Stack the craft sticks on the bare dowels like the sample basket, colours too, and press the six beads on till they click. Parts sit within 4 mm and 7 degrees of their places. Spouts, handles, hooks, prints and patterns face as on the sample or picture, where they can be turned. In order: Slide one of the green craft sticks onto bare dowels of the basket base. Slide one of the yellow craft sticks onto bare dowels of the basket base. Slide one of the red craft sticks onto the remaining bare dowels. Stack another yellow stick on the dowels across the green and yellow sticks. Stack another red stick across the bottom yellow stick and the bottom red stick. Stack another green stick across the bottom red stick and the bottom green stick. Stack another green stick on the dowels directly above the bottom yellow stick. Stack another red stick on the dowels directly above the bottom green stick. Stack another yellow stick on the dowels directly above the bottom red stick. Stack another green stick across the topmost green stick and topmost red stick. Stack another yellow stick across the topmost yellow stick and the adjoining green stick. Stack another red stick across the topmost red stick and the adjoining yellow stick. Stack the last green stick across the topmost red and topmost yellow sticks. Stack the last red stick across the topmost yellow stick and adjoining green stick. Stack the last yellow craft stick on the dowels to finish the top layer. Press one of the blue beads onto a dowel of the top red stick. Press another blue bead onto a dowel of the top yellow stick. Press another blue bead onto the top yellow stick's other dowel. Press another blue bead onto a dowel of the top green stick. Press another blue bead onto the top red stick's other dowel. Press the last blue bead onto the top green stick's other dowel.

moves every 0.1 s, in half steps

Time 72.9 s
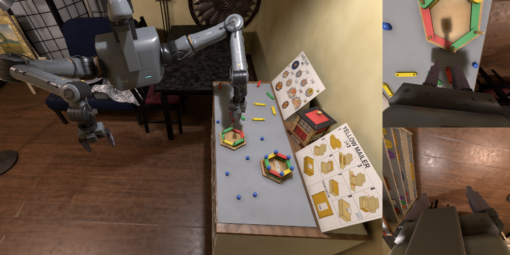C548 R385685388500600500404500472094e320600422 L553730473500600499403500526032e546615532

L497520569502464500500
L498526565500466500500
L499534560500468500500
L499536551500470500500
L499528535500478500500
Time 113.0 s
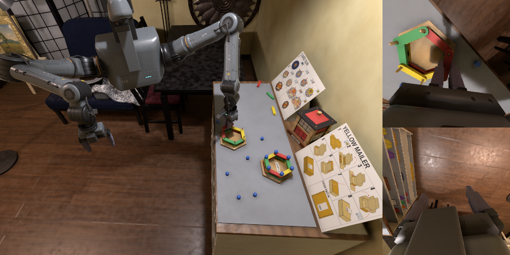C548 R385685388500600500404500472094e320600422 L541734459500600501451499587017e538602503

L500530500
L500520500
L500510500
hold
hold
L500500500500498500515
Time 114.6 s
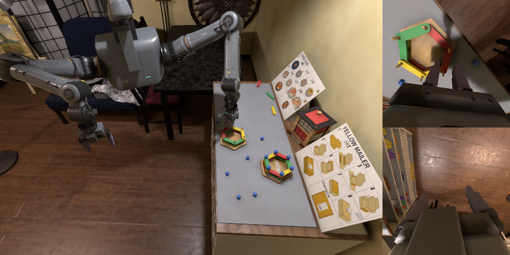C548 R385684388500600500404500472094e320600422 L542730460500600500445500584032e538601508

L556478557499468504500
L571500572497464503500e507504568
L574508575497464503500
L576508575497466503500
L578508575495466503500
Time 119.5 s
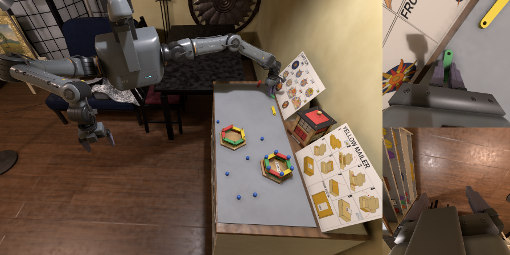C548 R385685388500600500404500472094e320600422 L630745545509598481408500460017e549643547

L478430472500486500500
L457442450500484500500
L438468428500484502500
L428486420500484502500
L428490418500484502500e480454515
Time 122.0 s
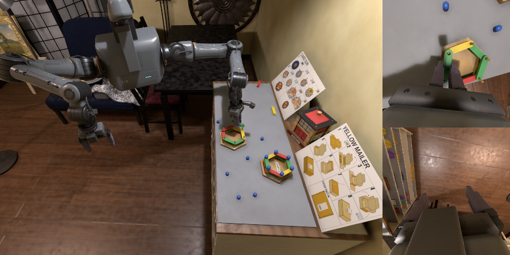C548 R385685388500600500404500471094e320600422 L556728459518598490449500414017e551652537

L498506500498498500500
L496512499
L496516499
L498516500
L500520500
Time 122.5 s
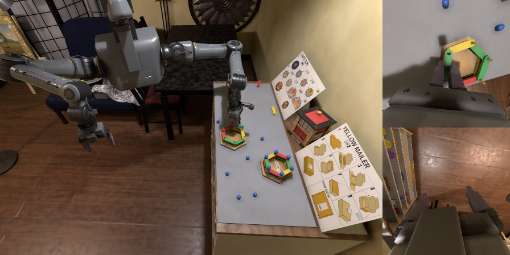C548 R385685388500600500404500472094e320600422 L555731459518598489449500414017e551652537

L502524500
L500522500
L500516500
L500508500
hold
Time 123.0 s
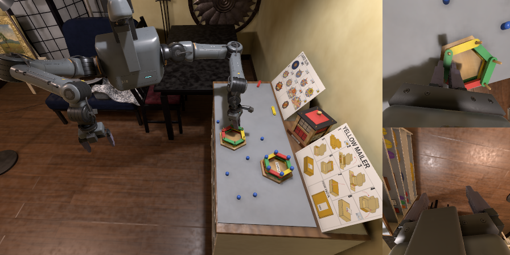C548 R385685388500600500404500472094e320600422 L555736459518598489449500414017e550654537

hold
L500500500500500500515
hold
hold
hold
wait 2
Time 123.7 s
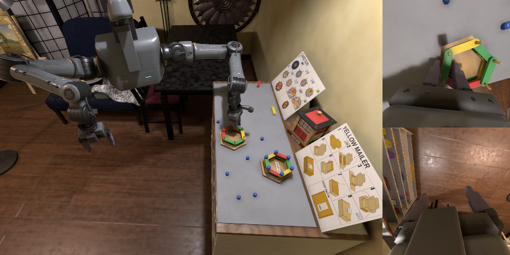C548 R385685388500600500404500472094e320600422 L555736459518598489449500414032e550654537

L500492500
L500478500
L506464510500492500500
L513454528501478502500
L525464554503470505500
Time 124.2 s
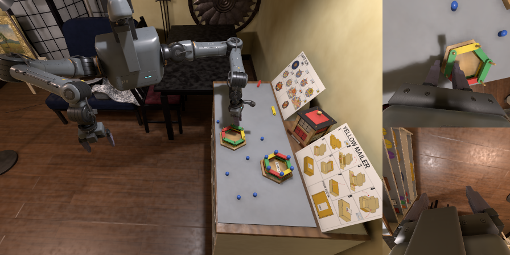C548 R385685388500600500404500472094e320600422 L557727463518598491459499409032e551649539

L539486580503466505500
L546502596501464504500
L547506599501466504500
L547508599500466506500
L548508597499464506500
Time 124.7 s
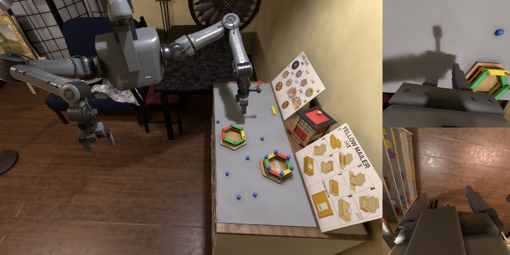C548 R385685388500600500404500472094e320600422 L570728489515599498491500400032e544621549

L550506597499464504500
L547506599501466504500
L547508599501466504500
L547508599499466504500
L548508597499464504500
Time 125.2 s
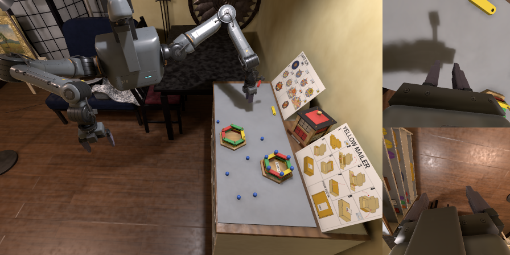C548 R385685388500600500404500472094e320600422 L584730516511599502525499403032e538612556

L548506597499464504500
L546508596499466504500
L548508597499466504500
L548508597499464504500
L546506594497464503500
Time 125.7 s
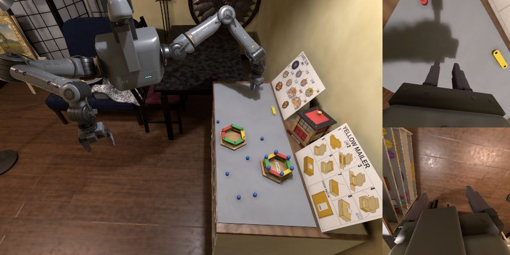C548 R385685388500600500404500472094e320600422 L596732540506600504553500415032e538613559

L546506594497466503500
L548508595497466503500
L548508597498464501500
L546510594498464501500
L545516592498466501500
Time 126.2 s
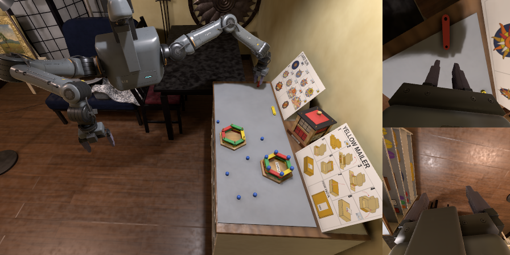C548 R385685388500600500404500471094e320600422 L609734566502600502579500438032e541623560

L542526585498468501500
L534526569498472501500
L524522543498482500500
L515514522500490500500
L506508510
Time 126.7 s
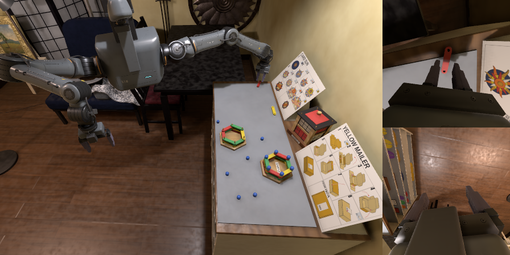C548 R385685388500600500404500472094e320600422 L617740582499600500590500457032e545640557

hold
hold
hold
L499508498
L499518498
L497530495500502498500
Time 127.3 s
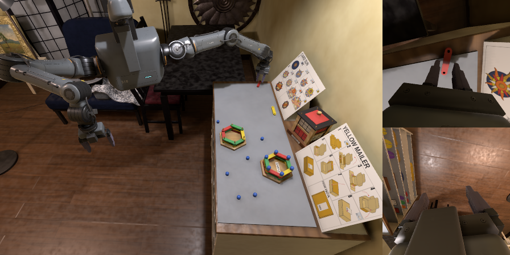C548 R385685388500600500404500472094e320600422 L617742582500600500590500457032e545641556

L499534498
L498528500
L500518500
L500510500
hold
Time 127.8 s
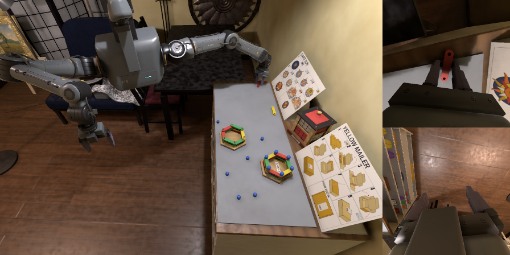C548 R385685388500600500404500472094e320600422 L617749582500600500590500456032e546645556

hold
L502500500500500500468
hold
L500500500
hold
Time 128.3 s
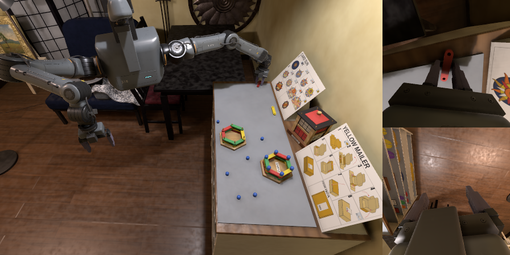C548 R385685388500600500404500472094e320600422 L617749582500600500590500456029e546645556

hold
hold
hold
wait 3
Re498500500 Le504492493
L500498500
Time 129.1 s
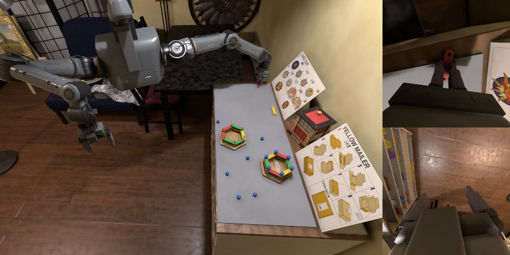C548 R385685388500600500404500472094e320600422 L617749582501600500590499456017e546644555

L498488500
L500472498
L496452491500502500500
L489438477500508500500
L483442454500510500500e492418492
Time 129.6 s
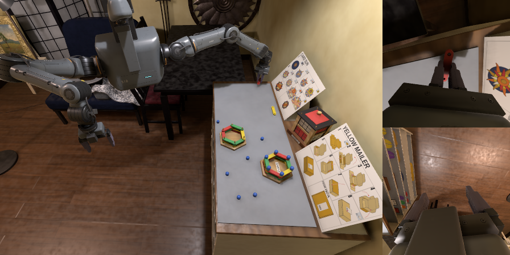C548 R385685388500600500404500471094e320600421 L616741580501600500589499455017e545633556

L472464425500512502500
L463482404500512502500
L460490399500512502500
L459492401500512502500
L459494401498510500500
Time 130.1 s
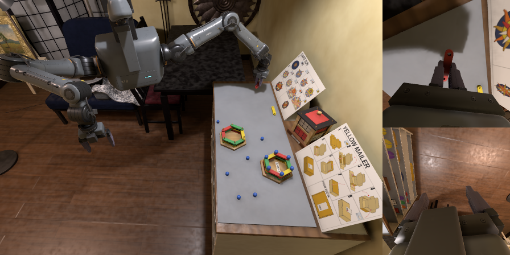C548 R385685388500600500404500472094e320600421 L606733555500600501583500444017e542615552

L459494401498510500500
L459494403500510502500
L459494403500510502500
L461494401500512500500
L459494401500512500500
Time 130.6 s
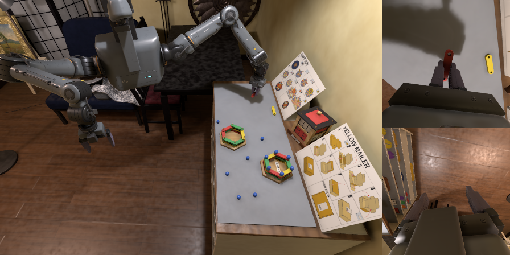C548 R385685388500600500404500472094e320600421 L594731528501600500577499436017e540609548

L459494401500510502500
L461494403500510502500
L459494401500512500500
L459494401500512500500
L461494403500510502500
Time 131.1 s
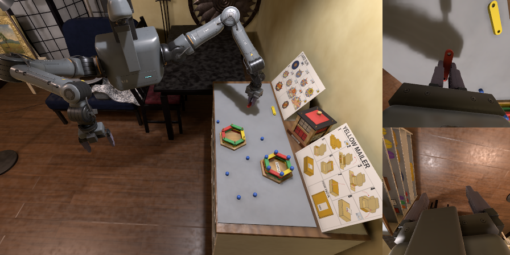C548 R385685388500600500404500472094e320600421 L583729501501600500569500428017e542610543

L461494401500510502500
L459494401500510500500e518524463
L457494400500510500500e517524457
L459492401498512500500e515522448
L462492399498512500500e510510435
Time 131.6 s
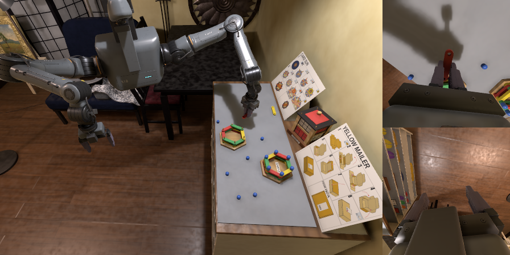C548 R385685388500600500404500472094e320600421 L572728476500600500563500422017e547617531

L462492399500510500500e502494418
L460494399500510502500e494486410
L460498399498512501500
L461502403498512500500
L462506408498510500500
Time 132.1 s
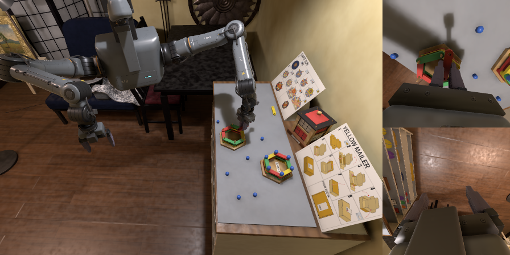C548 R385685388500600500404500472094e320600421 L560727447500600500553500415017e545614507

L466508423500508502500
L478508449500506502500
L488504472
hold
L500500498
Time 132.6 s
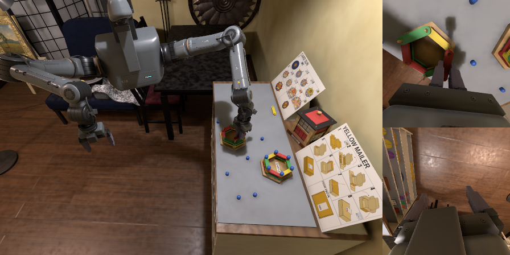C548 R385685388500600500404500471094e320600421 L554728434499600500549500413017e541615495

hold
hold
L502506500500500498500
L502510499
L500512498
L500514500
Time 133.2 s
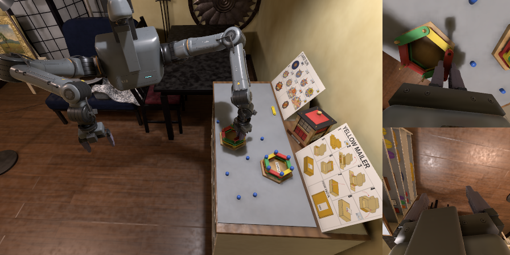C548 R385685388500600500404500472094e320600421 L555730434500600500549500413017e541615494

L500520502
L500524500
L500522500
L500516500
hold
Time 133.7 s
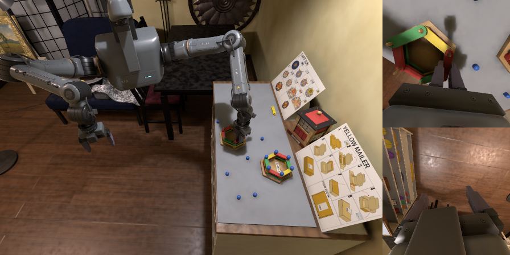C548 R385685388500600500404500472094e320600421 L555736434500600500549500413017e542618492

hold
hold
L500500500500500500515
hold
hold
hold
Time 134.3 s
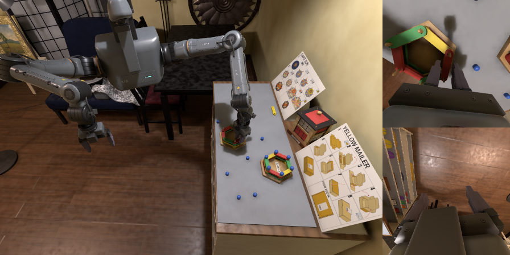C548 R385685388500600500404500472094e320600421 L555736434500600500549500413032e542619492

hold
hold
L500492500
L500478500
L503466503500508498500
L508462508500520498500
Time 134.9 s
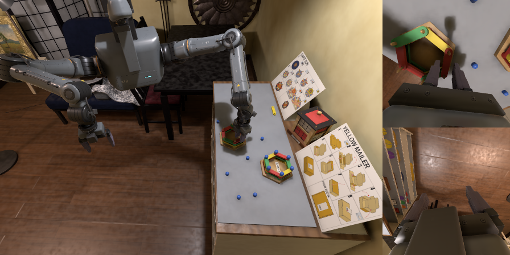C548 R385685388500600500404500472094e320600421 L555732434501600500547500412032e541616493

L518468517502530499500
L529482530503536497500
L538494538501538496500
L542502546501536496500
L546506547501536496500
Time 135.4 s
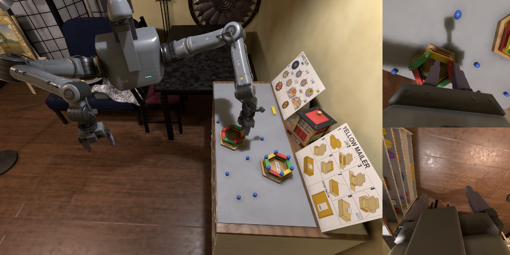C548 R385685388500600500404500472094e320600421 L563727443504600500516500401032e542611500

L546506547501536496500
L546504547501538496500
L546506547499538496500
L546506547499536496500
L546506547499536498500
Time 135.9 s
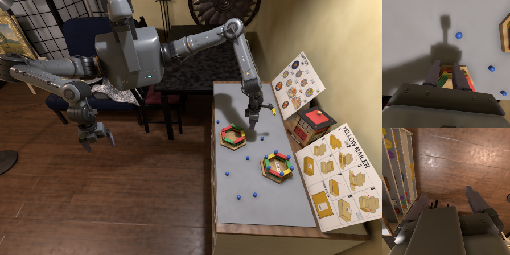C548 R385685388500600500404500472094e320600421 L575729454507600499484500401032e544611509

L546504545499536498500
L546506547499536496500
L544506546499538496500
L544506546499538496500
L546504545499536496500
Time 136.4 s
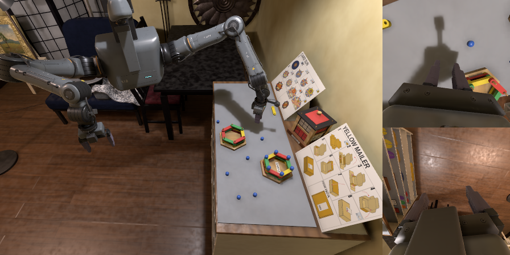C548 R385685388500600500404500472094e320600421 L588730467509599495451500413032e545611516

L546504547499536498500
L544506546499536498500
L544506546497536497500
L544506544497538497500
L544506544499538498500
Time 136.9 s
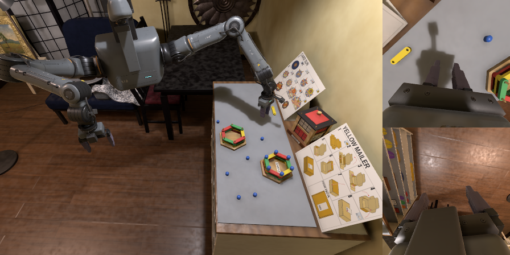C548 R385685388500600500404500472094e320600421 L602732481508599489421500438032e546612521

L544506546499536498500
L544506546496536499500
L544506546496536499500
L542506546497536497500
L541508543497536497500
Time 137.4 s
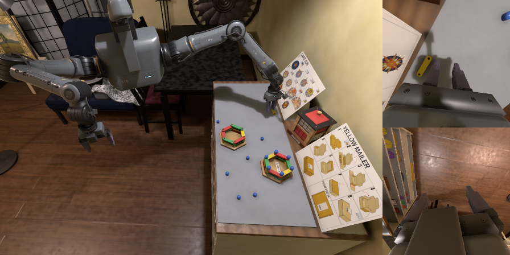C548 R385685388500600500404500472094e320600421 L614734493505598484405500469032e548618524

L539512541496536499500
L540518539496536499500
L538524538496534499500
L529522532498528500500
L519516521498520500500
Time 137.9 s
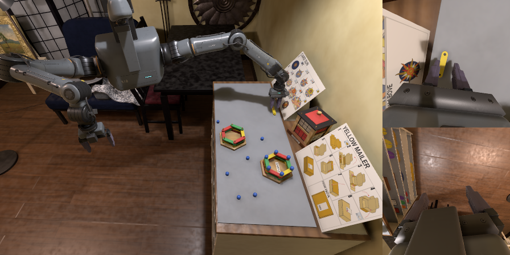C548 R385685388500600500404500472094e320600421 L624739504499598480400500502032e551632526

L512510511498510500500
hold
hold
hold
hold
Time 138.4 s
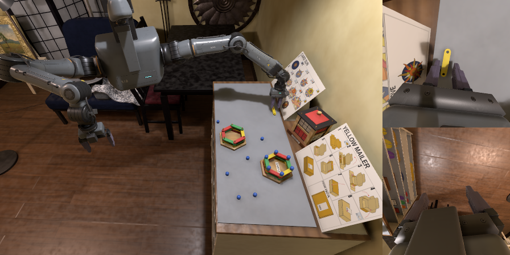C548 R385685388500600500404500472094e320600421 L625740505499598479400500506032e552635526

L500510500
L500520500
L500528500
L502532499500502500500
L502530500
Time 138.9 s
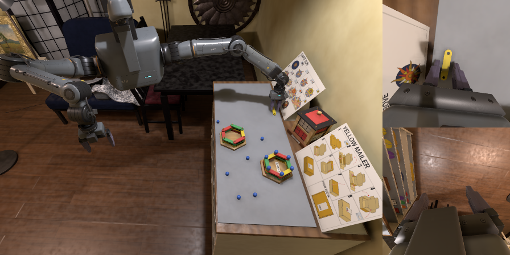C548 R385685388500600500404500472094e320600421 L626745505498598479400500507032e552641525

L500520502
L500508500
hold
hold
L500500500500500500468
hold
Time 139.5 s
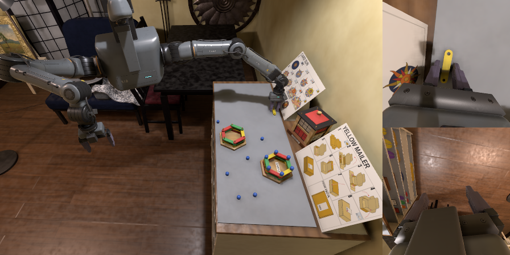C548 R385685388500600500404500471094e320600421 L625748505498598479400500507032e552643525

hold
hold
hold
hold
L500498500
L500486500
